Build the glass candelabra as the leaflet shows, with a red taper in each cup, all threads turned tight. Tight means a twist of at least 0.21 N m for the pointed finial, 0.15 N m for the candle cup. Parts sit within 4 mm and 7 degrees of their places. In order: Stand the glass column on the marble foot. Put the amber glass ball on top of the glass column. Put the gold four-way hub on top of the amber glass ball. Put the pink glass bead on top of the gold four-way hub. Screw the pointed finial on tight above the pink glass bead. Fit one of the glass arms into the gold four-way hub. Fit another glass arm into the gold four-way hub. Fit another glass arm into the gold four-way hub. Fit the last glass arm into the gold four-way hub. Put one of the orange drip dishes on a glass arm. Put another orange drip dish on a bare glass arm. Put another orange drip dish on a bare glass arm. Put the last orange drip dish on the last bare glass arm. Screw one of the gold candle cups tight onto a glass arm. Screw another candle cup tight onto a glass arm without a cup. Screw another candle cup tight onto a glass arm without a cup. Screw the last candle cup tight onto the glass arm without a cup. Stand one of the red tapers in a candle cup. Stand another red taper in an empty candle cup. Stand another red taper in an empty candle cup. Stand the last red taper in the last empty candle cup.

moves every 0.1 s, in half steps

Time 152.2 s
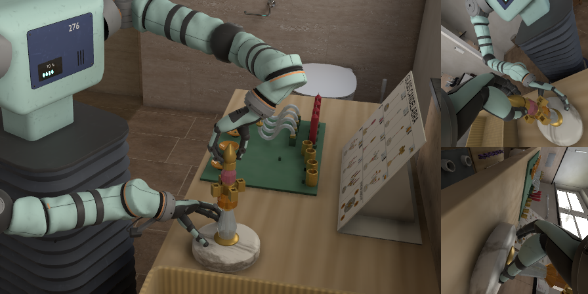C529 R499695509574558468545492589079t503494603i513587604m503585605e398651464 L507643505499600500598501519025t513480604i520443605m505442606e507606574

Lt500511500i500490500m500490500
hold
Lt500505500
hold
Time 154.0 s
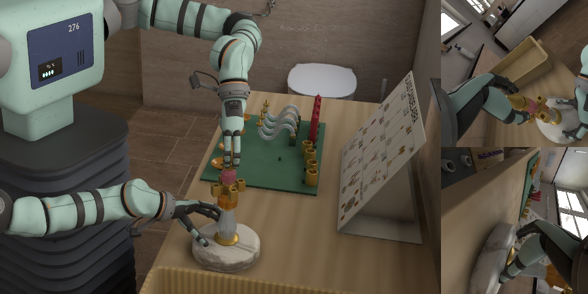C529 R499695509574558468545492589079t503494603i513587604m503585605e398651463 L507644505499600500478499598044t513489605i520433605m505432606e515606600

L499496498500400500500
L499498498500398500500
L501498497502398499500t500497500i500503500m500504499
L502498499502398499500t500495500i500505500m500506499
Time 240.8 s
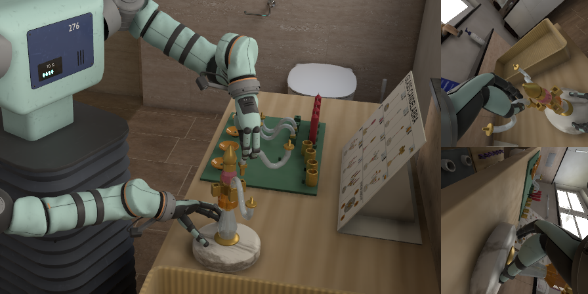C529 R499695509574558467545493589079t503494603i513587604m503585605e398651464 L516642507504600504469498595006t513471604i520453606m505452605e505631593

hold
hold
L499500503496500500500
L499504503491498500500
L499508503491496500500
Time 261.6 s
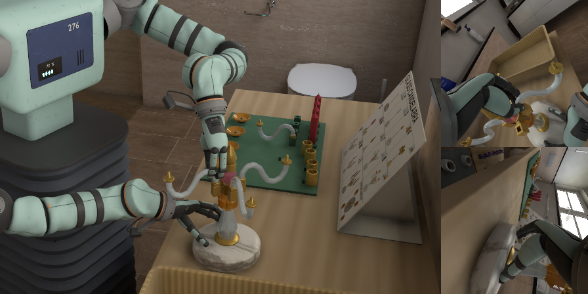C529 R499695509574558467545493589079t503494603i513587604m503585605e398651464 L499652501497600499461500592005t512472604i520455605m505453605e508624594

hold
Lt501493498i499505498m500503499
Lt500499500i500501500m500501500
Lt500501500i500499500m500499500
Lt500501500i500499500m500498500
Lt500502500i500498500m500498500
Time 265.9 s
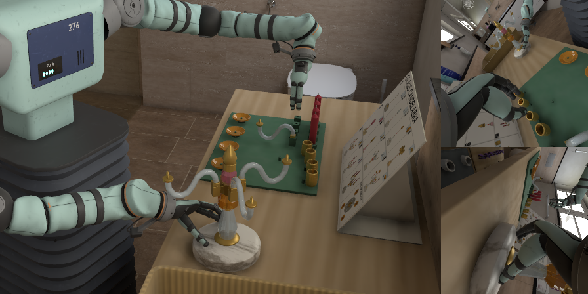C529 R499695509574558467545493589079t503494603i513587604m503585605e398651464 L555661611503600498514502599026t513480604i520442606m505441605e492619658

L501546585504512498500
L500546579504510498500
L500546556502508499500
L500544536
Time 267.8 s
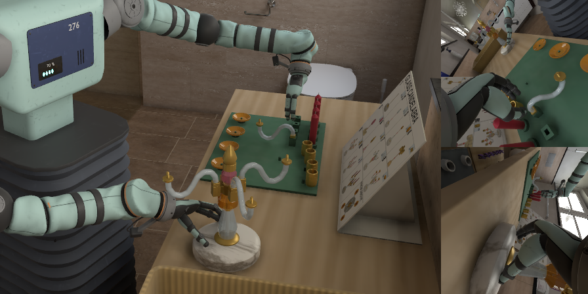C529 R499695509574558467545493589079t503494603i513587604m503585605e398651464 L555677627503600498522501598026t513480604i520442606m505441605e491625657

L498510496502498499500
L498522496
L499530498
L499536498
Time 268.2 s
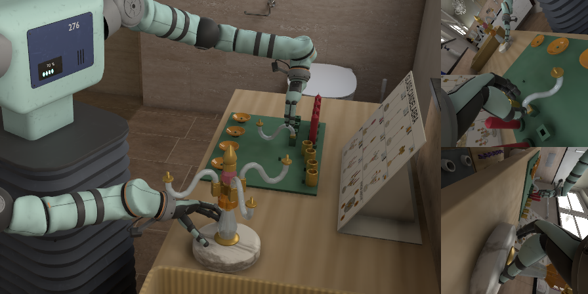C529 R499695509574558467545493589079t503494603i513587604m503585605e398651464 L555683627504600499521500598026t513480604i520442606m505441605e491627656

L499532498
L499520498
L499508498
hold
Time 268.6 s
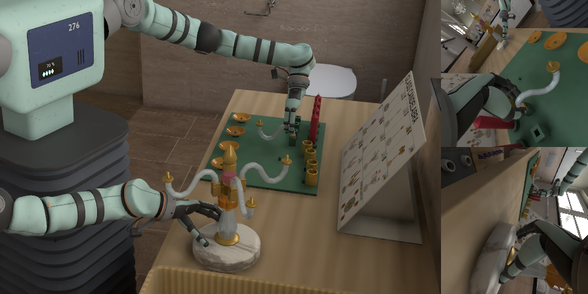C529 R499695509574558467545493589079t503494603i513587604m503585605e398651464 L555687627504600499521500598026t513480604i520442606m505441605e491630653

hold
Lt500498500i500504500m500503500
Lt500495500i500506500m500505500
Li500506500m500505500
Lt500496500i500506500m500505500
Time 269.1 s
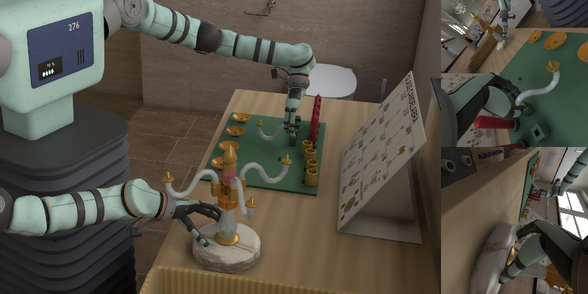C529 R499695509574558467545493589079t503494603i513587604m503585605e398651464 L555687627504600499521500598017t513476604i520447606m505446605e491630653

Lt500497500i500506500m500505500
Lt500497500i500507500m500505500
Lt500496500i499507499m500505499
Lt500496500i499505499m500505499
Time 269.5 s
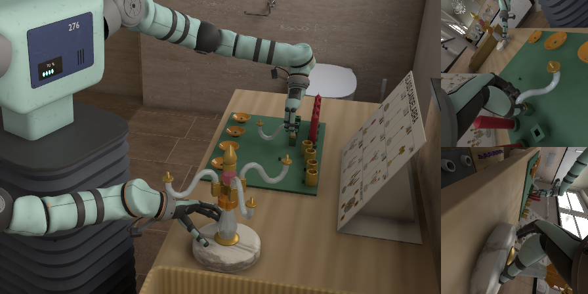C529 R499695509574558467545493589079t503494603i513587604m503585605e398651464 L555687627504600499521500598008t513473605i521454606m505451605e491630653

Lt500501500i499501499m500505500
Lt500498499i499503499m501500500
Lt500493498i499505498m500501499
Lt501488497i499507498m500503498
Lt501487496i498508497m499505497
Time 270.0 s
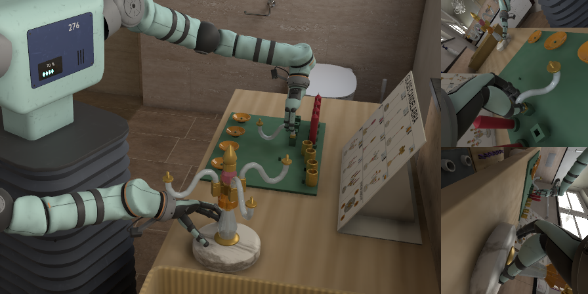C529 R499695509574558467545493589079t503494603i513587604m503585605e398651464 L555687627504600499521500598006t513472604i521454606m505452605e491630653

hold
Lt501488496
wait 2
L499492498
L499484498
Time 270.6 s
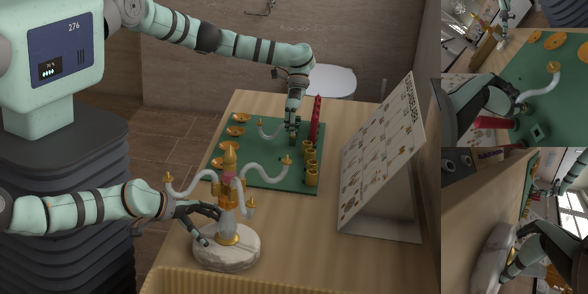C529 R499695509574558467545493589079t503494603i513587604m503585605e398651464 L555687627504600499521500598006t513472604i520454606m505453604e491630654

L499482498
L499482498
L499482498
L497482499
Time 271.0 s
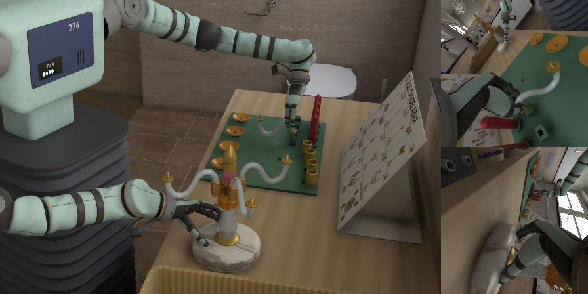C529 R499695509574558467545493589079t503494603i513587604m503585605e398651464 L555683627504600499521500598006t513472604i520454606m505453604e491628655

L497482499
L500482500
L500478500
L498472496
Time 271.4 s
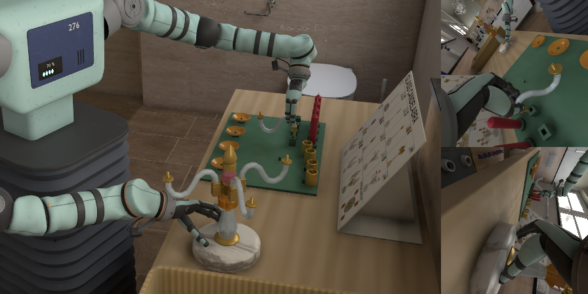C529 R499695509574558467545493589079t503494603i513587604m503585605e398651464 L555680627504600499521500598006t513472604i520454606m505453604e490626656

L497464486501504502500
L499456471501508502500
L499454445500512500500
L497456423501518502500
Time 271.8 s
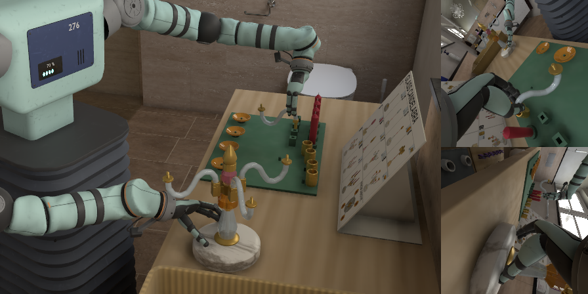C529 R499695509574558467545493589079t503494603i513587604m503585605e398651464 L555671620504600500526499596006t512472604i520454606m505453604e492623656

L496454410501522502500
L496454403501522502500
L492456401501524502500
L489458400501524502500
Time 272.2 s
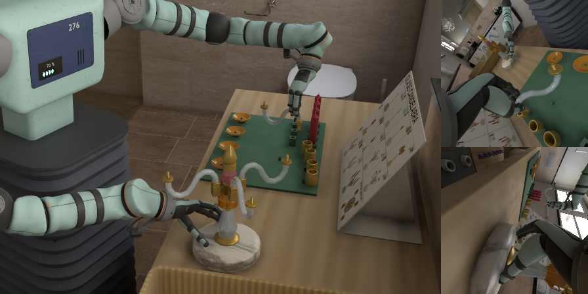C529 R499695509574558467545493589079t503494603i513587604m503585605e398651464 L554662600502600501543498590006t512472604i520454606m505453604e499621648

L485462400499522503500
L478466399499522503500
L471472400501522502500
L467476400501522502500
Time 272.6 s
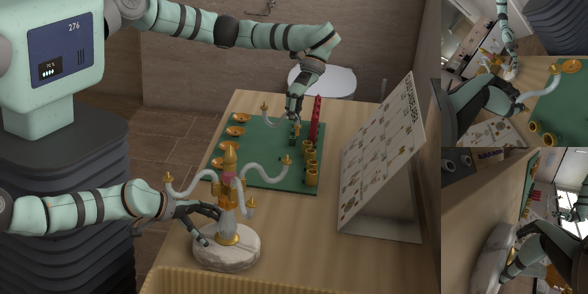C529 R499695509574558467545493589079t503494603i513587604m503585605e398651464 L549655578501600501558498582006t512472604i520454606m505453604e506620635

L462480400501522502500
L459482402500522500500
L455484404500522500500
L451484404501522502500
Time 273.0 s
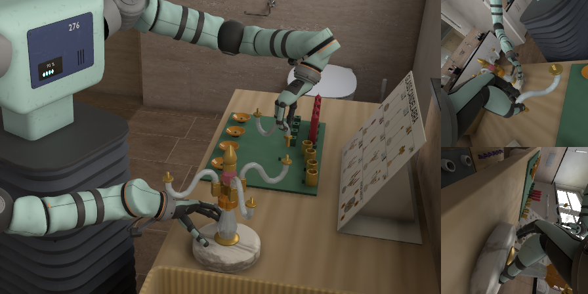C529 R499695509574558467545493589079t503494603i513587604m503585605e398651464 L540652556501600502571498570006t512472604i520454606m505453604e510619621

L448480407501522502500e509502426
L444476412501524502500
L437472416500524500500
L434470419502522499500
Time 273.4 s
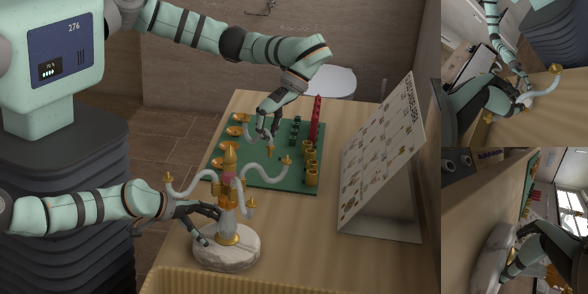C529 R499695509574558467545493589079t503494603i513587604m503585605e398651464 L528647537501600503582498556006t512472604i520454606m505453604e512618606

L432468425503524501500
L430466428501524502500
L430466433501522502500
L434470437501520502500
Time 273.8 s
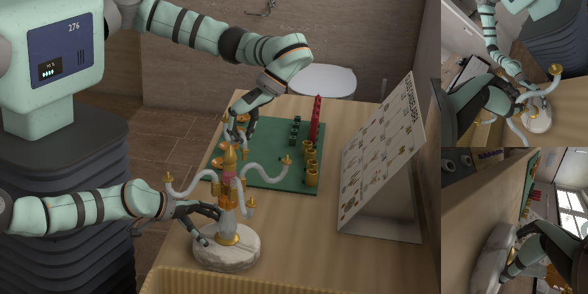C529 R499695509574558467545493589079t503494603i513587604m503585605e398651464 L512641521501600505591497541006t512472604i520454606m505453604e511614591

L448486450500516500500
L464504465500512500500
L482516482
L494522496t501488496m500504499
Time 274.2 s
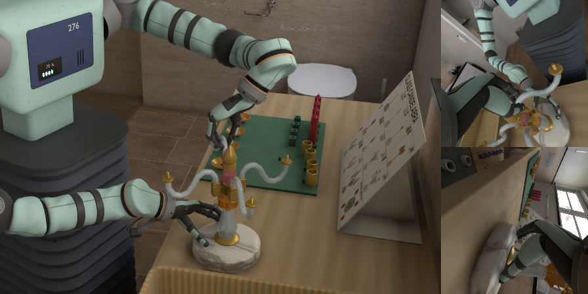C529 R499695509574558467545493589079t503495603i513588604m503585605e398651464 L504641512502600505595497532006t512472604i520454606m505453604e509613582

L501514502
hold
L500498500
hold
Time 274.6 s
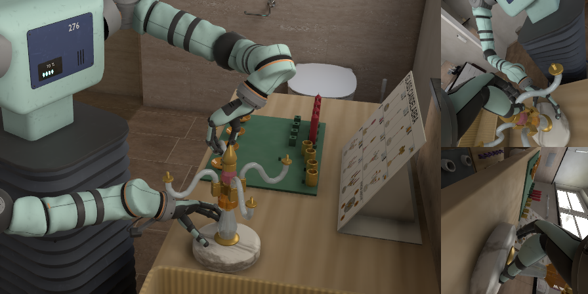C529 R499695509574558467545493589079t503494603i513588604m503585605e398651464 L504643512501600505595497532006t512472604i520454606m505452605e508615583

hold
hold
L501498502
L501500502
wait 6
L499498503
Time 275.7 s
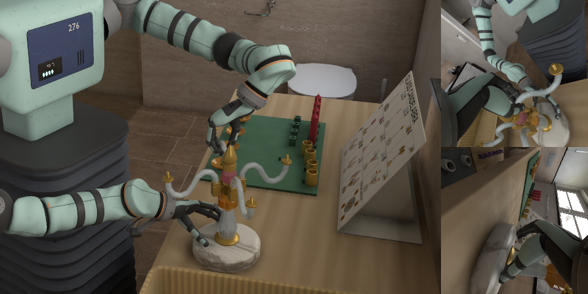C529 R499695509574558467545493589079t503494603i513587604m503585605e398651464 L504643513501600505595497532006t512472604i520454606m505452605e508615583

L498502505499496498500
L498506505497494499500
L500506504498496501500
L501504502e495512498
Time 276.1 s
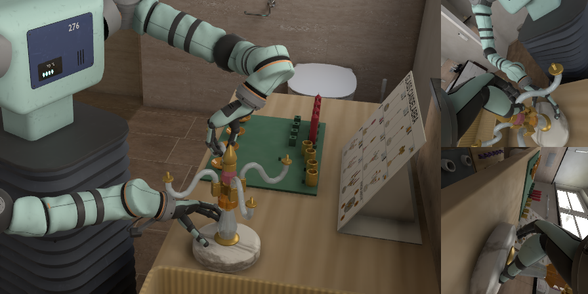C529 R499695509574558467545493589079t503494603i513587604m503585605e398651464 L504645514502600504594497535006t512472604i520454606m505452605e509617585

L500504500
L499506498
L500504500
L500504500
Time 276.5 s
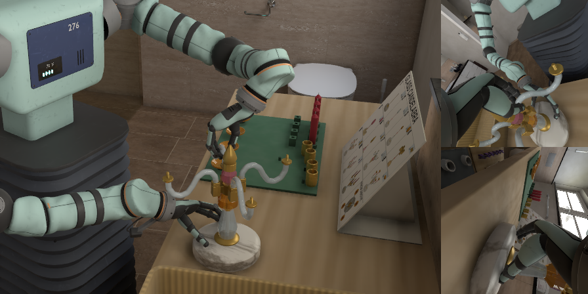C529 R499695509574558467545493589079t503494603i513587604m503585605e398651464 L504646513502600504594497535006t512472604i520454606m505452605e508619585

L500504500
L498506501
L498506501
L500508500
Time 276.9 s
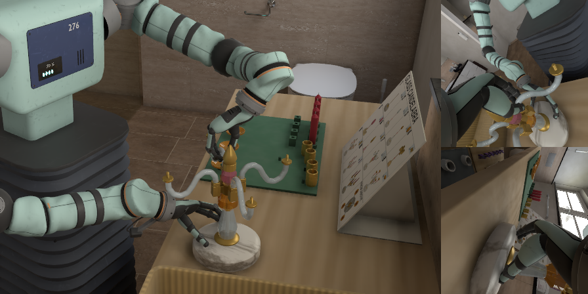C529 R499695509574558467545493589079t503494603i513587604m503585605e398651464 L504648513502600504594497535006t512472604i520454606m505452605e507620585

L500508500
L500508500
L500508500
L500508500
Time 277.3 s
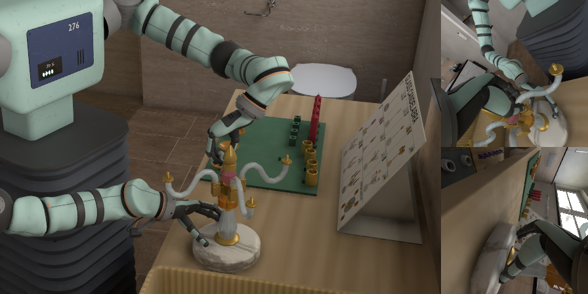C529 R499695509574558467545493589079t503494603i513587604m503585605e398651464 L504650513502600504594497535006t512472604i520454606m505452605e507621585

L500508500
L500506500
hold
hold
L500498500
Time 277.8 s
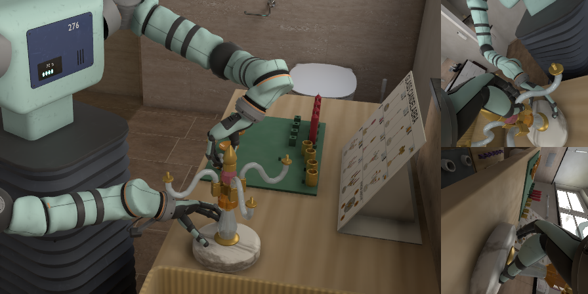C529 R499695509574558467545493589079t503494603i513587604m503585605e398651464 L504651513502600504594497535006t512472604i520455606m505452605e506622585

hold
hold
hold
L500498500
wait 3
Lt501491498i499505499m500503499
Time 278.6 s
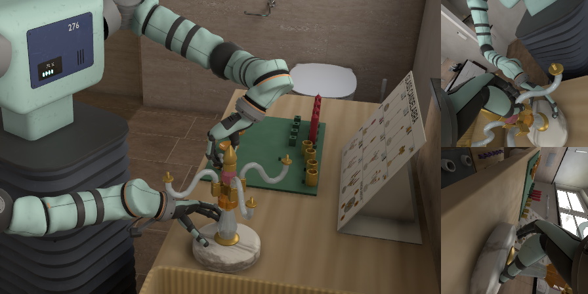C529 R499695509574558467545493589079t503494603i513587604m503585605e398651464 L504651513502600504594497535006t512472604i520455606m505452605e507622584

Lt500498500i500501500m500501500
Lt500501500i500499500m500499500
Lt500501500m500498500
Lt500502500i500498500m500498500
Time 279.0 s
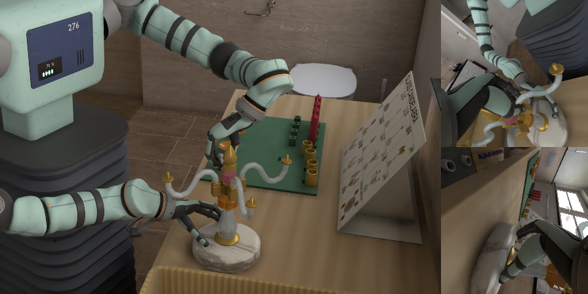C529 R499695509574558467545493589079t503494603i513587604m503585605e398651464 L504651513502600504594497535009t512474605i520453606m505451605e507622584

Lt500502500i500498500m500497500
Lt500506499i500492499m500494500
Lt500505500i500491499m500494500
Lt501502500
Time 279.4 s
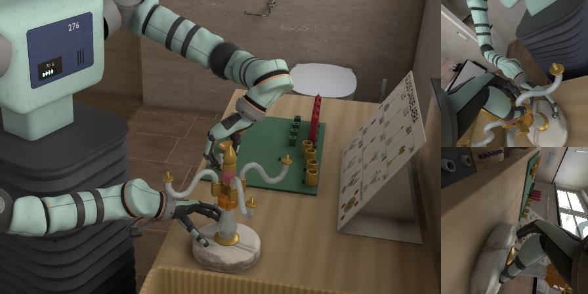C529 R499695509574558467545493589079t503494603i513587604m503585605e398651464 L504651513502600504594497535021t512479604i520445605m505445605e507622584

hold
Lm500499500
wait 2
L501486502
L499470503
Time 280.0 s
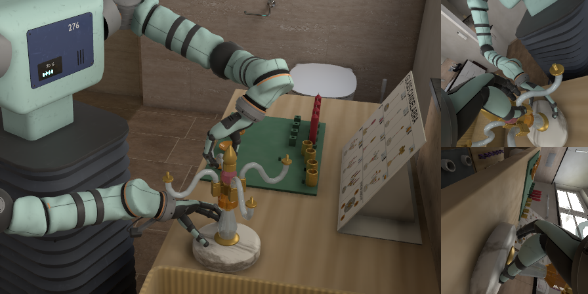C529 R499695509574558467545493589079t503494603i513587604m503585605e398651464 L504650513502600504594497535022t513478604i520443605m505444605e507621585

L499452503500498500500
L500442504500494500500t500503500i500497500m501497500
L503454519500484500500t500509500i500492500m501491500
L505474531500472500500t500514500i500487500m500486500
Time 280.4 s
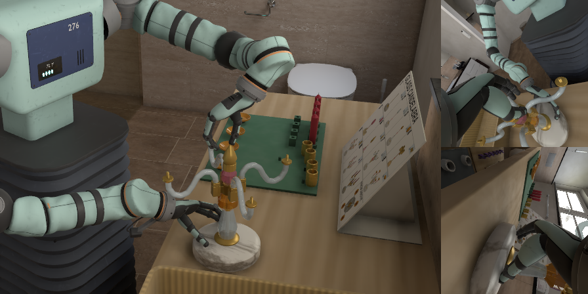C529 R499695509574558467545493589079t503495603i513588604m503585605e398651464 L504640515502600504591497541028t513481605i520440605m506440605e510615588

L507486539500466500500t500517500i500484500m500483500
L507488539498464501500t500518500i500483500m500483500
L507490539499464503500
L505490540501464502500
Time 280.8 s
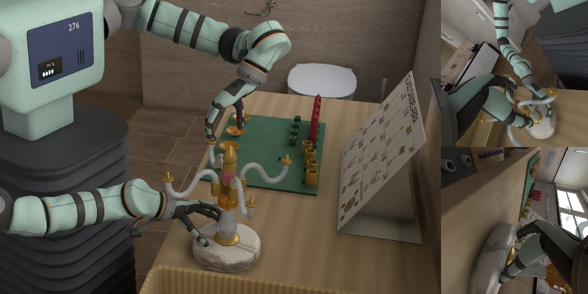C529 R499695509574558467545493589079t503494603i513587604m503585605e398651464 L506638524501600503577497564068t513501605i520421605m506421605e512617602

L505492540500464500500
L505492540500464500500e496510558
L505492540498464501500
L505494540498464501500
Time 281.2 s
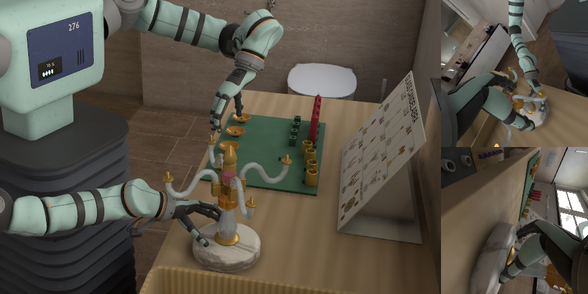C529 R499695509574558467545493589079t503494603i513587604m503585605e398651464 L507636533500600503556498583072t513503605i520419605m506419605e511619615

L506496542501466502500
L504498543501466502500
L504500543500464500500
L504500543500464500500
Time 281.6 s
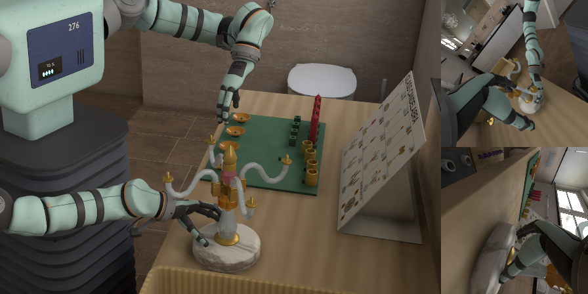C529 R499695509574558467545493589079t503494603i513587604m503585605e398651464 L508636542499600502531498595072t513503605i520419605m506419605e509618629

L502502544500464500500
L502504544500464500500e477496557
L502506544500464500500
L500510545500464500500
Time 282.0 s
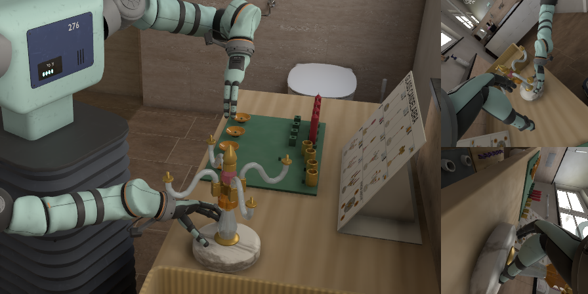C529 R499695509574558467545493589079t503494603i513587604m503585605e398651464 L509637552499600501503499600072t513503605i520419605m506419605e504616643

L499514546500464500500
L499518546500464500500
L499524546500466500500
L497530547502466499500e460498550
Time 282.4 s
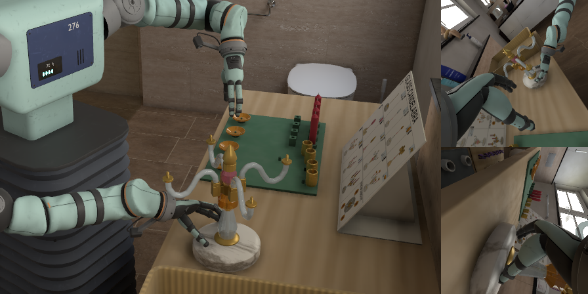C529 R499695509574558467545493589079t503494603i513587604m503585605e398651464 L509641563499600500476499597072t513503605i520419605m506419605e496614656

L495534547502464499500e458502546
L495538547500464500500e455504543
L495542547500464500500
L493546548502464499500
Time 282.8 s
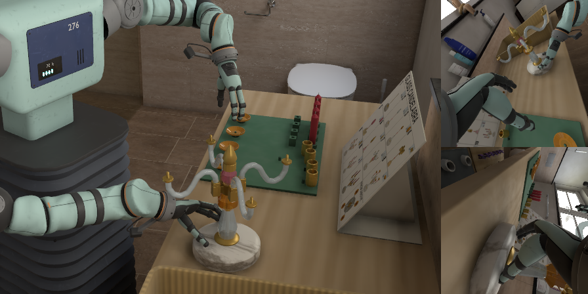C529 R499695509574558468545493589079t503494603i513587604m503585605e398651464 L508650573499600500450500586072t513503605i520419605m506419605e486615666

L492550549502464499500
L492552549502464499500
L493554548502464499500e439542525
L494556546501464497500e433552519
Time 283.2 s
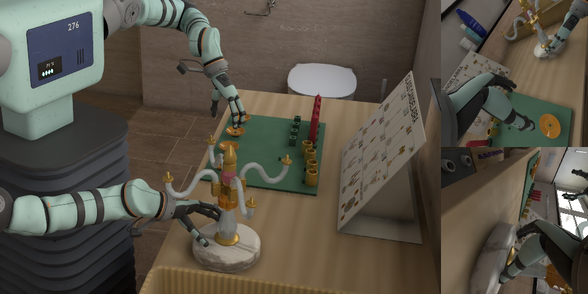C529 R499695509574558468545493589079t503494603i513587604m503585605e398651464 L506662585499600500428500569072t513503605i520419605m506419605e473621673

L494568537502470499500e436558510
L495578525502480499500
L496574513502490499500
R498512496 L497562504
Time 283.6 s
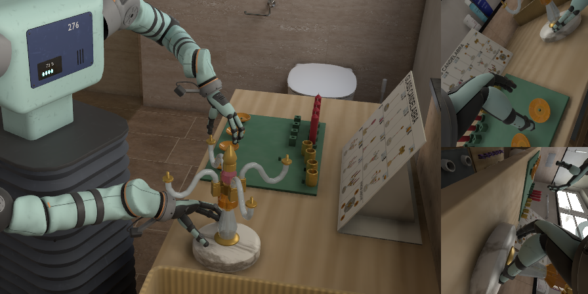C529 R499695509574558468545493589079t503494603i513587604m503585605e398651464 L505678591500600500418500557072t513503605i520419605m506419605e461632674

L499546498
L499530498
L499514498
hold
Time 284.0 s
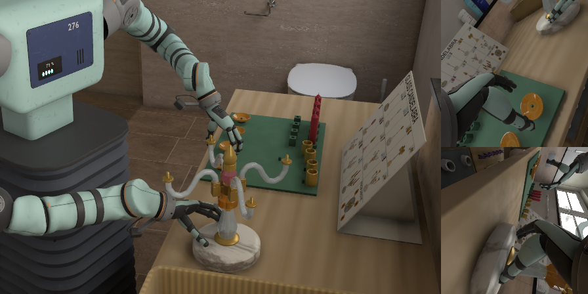C529 R499695509574558467545492589079t503494603i513587604m503585605e398651464 L505686591500600500418500557072t513503605i520419605m506419605e458636673

hold
hold
hold
L503496496
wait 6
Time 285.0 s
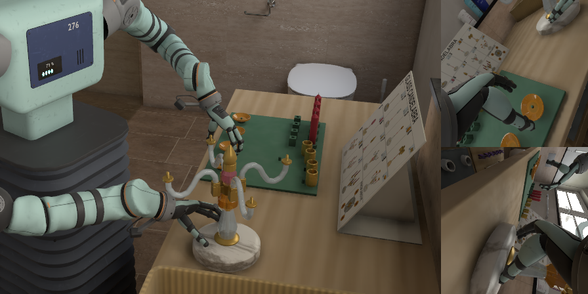C529 R499695509574558467545492589079t503494603i513587604m503585605e398651464 L505686591500600500418500557072t513503605i520419605m506419605e458637672

L499510498
L498524496
L498534496
L499538498
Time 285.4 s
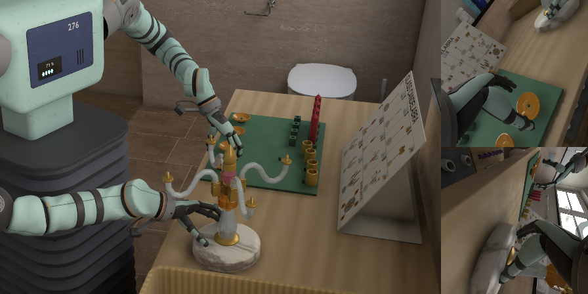C529 R499695509574558468545492589079t503494603i513587604m503585605e398651464 L505691590500600500418500557072t513503605i520419605m506419605e456639671

L499532498
L499524498
hold
L500502500
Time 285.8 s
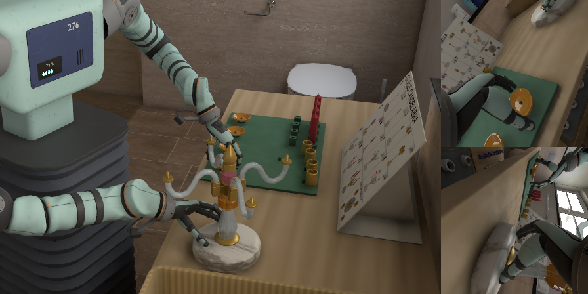C529 R499695509574558467545492589079t503494603i513587604m503585605e398651464 L505696591500600500418500557072t513503605i520419605m506419605e455642670

hold
L499498498t500495500i500506500m500505500
hold
Li500505500m500505500
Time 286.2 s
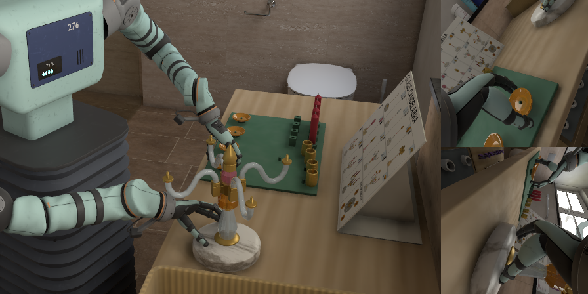C529 R499695509574558468545492589079t503494603i513587604m503585605e398651464 L505697591500600500418500557063t513499605i520424605m506423605e454642670

Lt500496500i500505500m500505500
Lt500496500i500505500m500505500
Lt500496500i500505500m500505500
Lt500496500i500505500m500505500
Lt500496500i500501500m500505500
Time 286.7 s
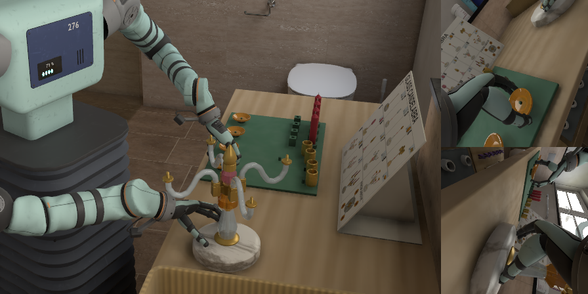C529 R499695509574558467545492589079t503494603i513587604m503585605e398651464 L505697591500600500418500557053t513495605i520429605m506429605e455642670

Lt500498500i500501500m500501500
Lt500493500i499504500m500503499
Lt500487500i499507500m500506499
Lt500485499i499508500m500507499
Lt501484499i499509500m500508499
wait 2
